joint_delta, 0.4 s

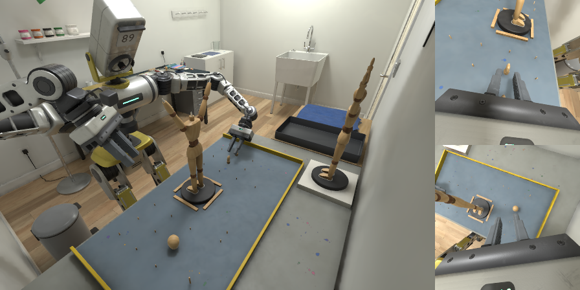R joints 134 63 -106 105 -69 78 8, 458 -245 343, 41 29 -87, 57 -82 -1, 25. L joints 75 67 -96 85 -37 63 -95, 441 256 64, 0 -79 -61, -100 0 0, 25. Torso joints 395. Base. Camera 867 -454 643, -49 68 -55, 82 58 -2

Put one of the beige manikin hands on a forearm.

L469470495523489431512500 B500500500
